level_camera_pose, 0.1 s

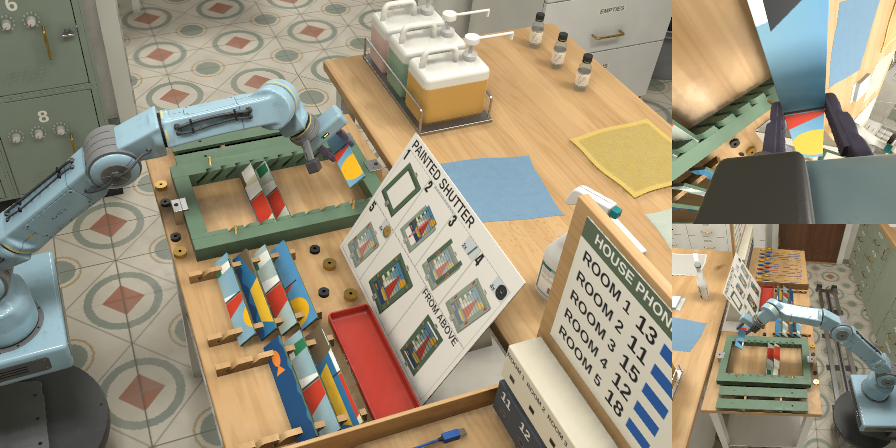R 10 982 1304, 60 77 21, 74 -63 22, 39. Base. Camera 1968, 1 67 74, 100 -2 0
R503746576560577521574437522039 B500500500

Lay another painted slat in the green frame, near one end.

R505751587561577521574436521029
